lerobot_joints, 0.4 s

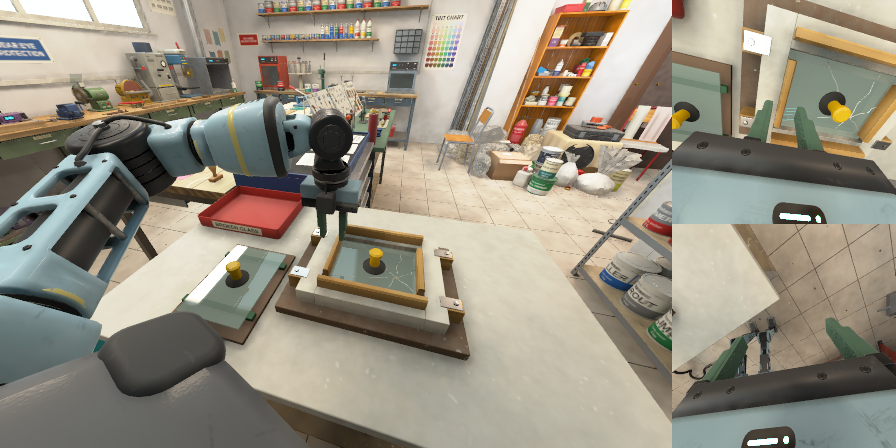R joints 4 123 37 112 121 -86 38, 429 -350 197, 0 0 -100, 0 -100 0, 110. L joints 137 52 -99 103 102 -92 70, 507 279 124, 1 -1 -100, 34 -94 1, 32. Torso joints 389. Base. Camera 193 50 428, 66 46 -59, 57 -82 0
{"right_j1.pos": 3.7, "right_j2.pos": 123.3, "right_j3.pos": 37.3, "right_j4.pos": 111.8, "right_j5.pos": 120.8, "right_j6.pos": -86.3, "right_j7.pos": 38.5, "right_grip.pos": 100, "left_j1.pos": 137.0, "left_j2.pos": 52.0, "left_j3.pos": -99.1, "left_j4.pos": 102.6, "left_j5.pos": 102.2, "left_j6.pos": -92.4, "left_j7.pos": 69.6, "left_grip.pos": 29, "t1.pos": 388.6, "forward.pos": 0.0, "left.pos": 0.0, "turn_left.pos": 0.0}

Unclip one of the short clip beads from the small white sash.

{"right_j1.pos": 3.6, "right_j2.pos": 123.2, "right_j3.pos": 37.3, "right_j4.pos": 111.9, "right_j5.pos": 120.8, "right_j6.pos": -86.2, "right_j7.pos": 38.5, "right_grip.pos": 100, "left_j1.pos": 134.2, "left_j2.pos": 52.3, "left_j3.pos": -101.9, "left_j4.pos": 104.3, "left_j5.pos": 99.3, "left_j6.pos": -88.2, "left_j7.pos": 70.6, "left_grip.pos": 29, "t1.pos": 389.0, "forward.pos": 0.0, "left.pos": 0.0, "turn_left.pos": 0.0}
